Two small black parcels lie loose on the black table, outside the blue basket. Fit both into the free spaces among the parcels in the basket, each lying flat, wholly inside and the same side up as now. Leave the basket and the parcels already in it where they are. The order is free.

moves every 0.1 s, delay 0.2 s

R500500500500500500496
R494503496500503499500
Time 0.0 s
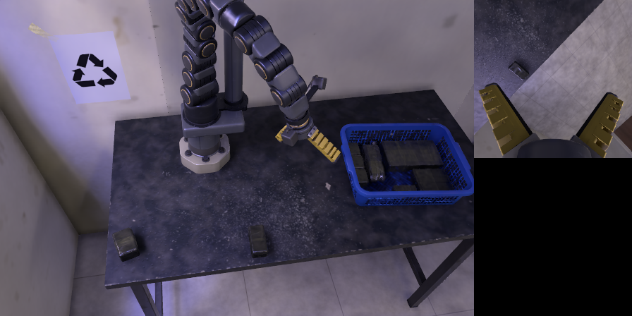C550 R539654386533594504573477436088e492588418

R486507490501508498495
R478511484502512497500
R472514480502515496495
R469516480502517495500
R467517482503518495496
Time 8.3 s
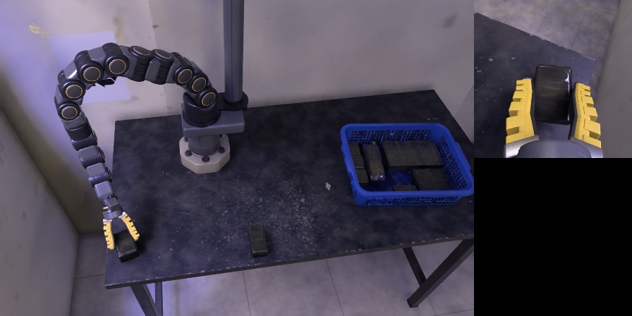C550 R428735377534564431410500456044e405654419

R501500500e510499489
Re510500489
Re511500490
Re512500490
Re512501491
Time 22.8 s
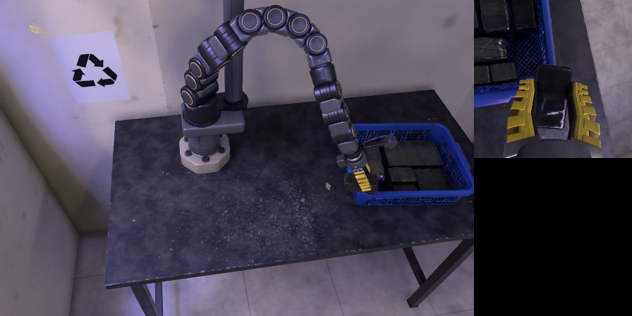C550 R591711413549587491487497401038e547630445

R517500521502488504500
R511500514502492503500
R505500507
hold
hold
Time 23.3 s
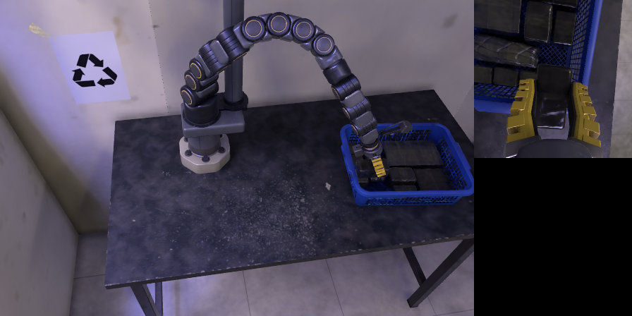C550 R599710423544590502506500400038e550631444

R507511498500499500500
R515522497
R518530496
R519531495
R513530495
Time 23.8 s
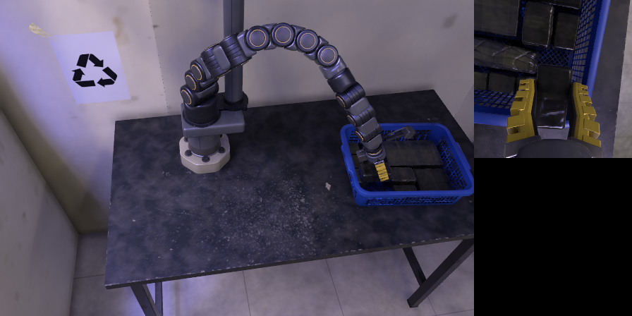C550 R603717422543590503507500400038e553635441

R507527497
R502523499
R501518500
R501515499
R500514500
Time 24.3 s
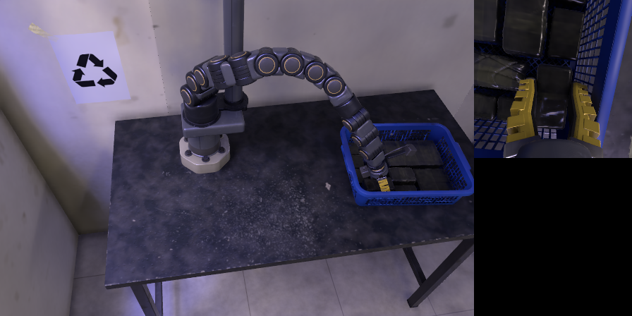C550 R608733421543590503507500400038e558649432

R500508500
hold
hold
R500500500500499500510
hold
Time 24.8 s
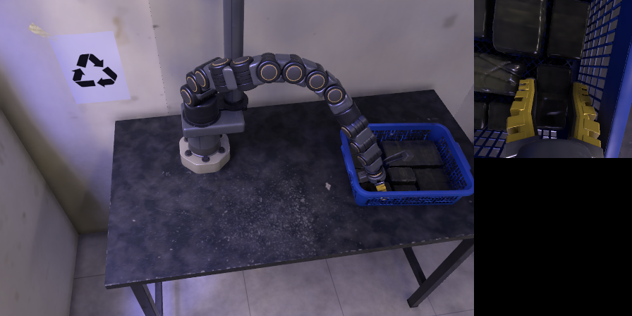C550 R608737421543590503507500400038e559652430

hold
hold
R500498500
R500488500
R500476501
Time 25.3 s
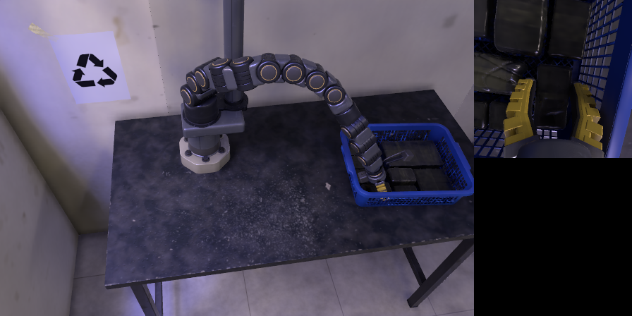C550 R608736421543590503508500400042e559652430

R501465504
R500459507500500499514
R497454509498501496500
R496455511495501494526
R496461511494500491500
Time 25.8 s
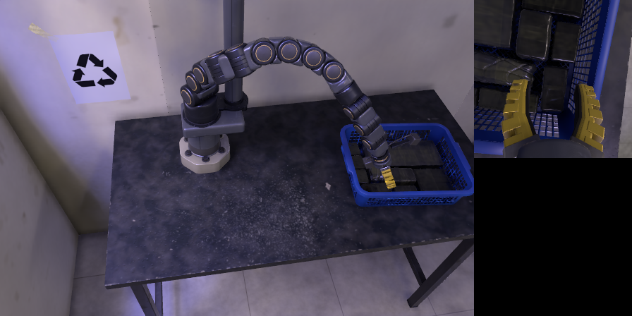C550 R608720422545589503507500400057e556641436

R495469510493500489515
R496478507494501491500
R498485504496501494500
R498494502498500497500
R500498501
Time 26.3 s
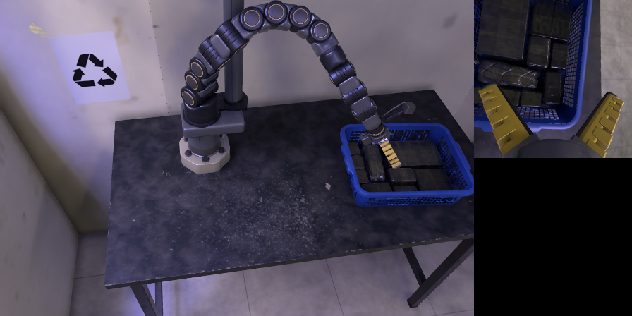C550 R606702427559581493505487401088e549629455

hold
hold
R500500500
hold
hold
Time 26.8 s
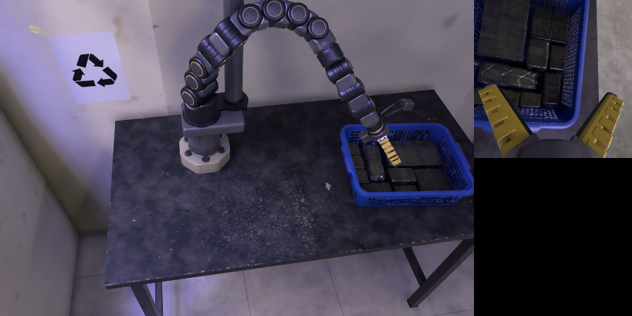C550 R605701427560579492505486401088e548629457

hold
hold
hold
hold
hold
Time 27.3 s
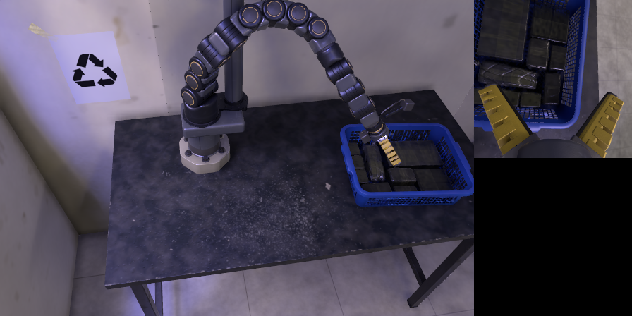C550 R605701427560579492505486401088e548629457

done
